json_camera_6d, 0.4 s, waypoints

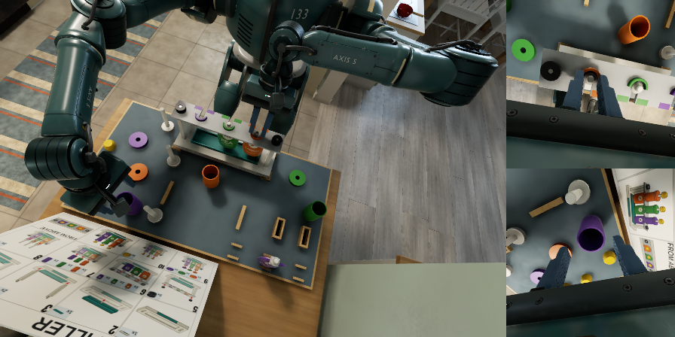R -306 63 523, -14 37 92, -44 81 -39, 62. L 13 -99 576, -24 66 71, -95 -32 -2, 20. Base. Camera 1416, 14 -39 -91
{"right": {"position": [-0.306, 0.063, 0.523], "rotation": [0.886, 0.461, -0.055, -0.443, 0.805, -0.394], "gripper": 0.062}, "left": {"position": [0.013, -0.099, 0.576], "rotation": [-0.219, 0.675, -0.704, -0.946, -0.323, -0.016], "gripper": 0.020}, "base": [0.000, 0.000, 0.000]}

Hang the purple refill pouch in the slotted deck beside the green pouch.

{"right": {"position": [-0.306, 0.063, 0.523], "rotation": [0.886, 0.461, -0.055, -0.443, 0.805, -0.394], "gripper": 0.062}, "left": {"position": [0.023, -0.062, 0.535], "rotation": [-0.211, 0.677, -0.705, -0.949, -0.315, -0.019], "gripper": 0.030}, "base": [0.000, 0.000, 0.000]}
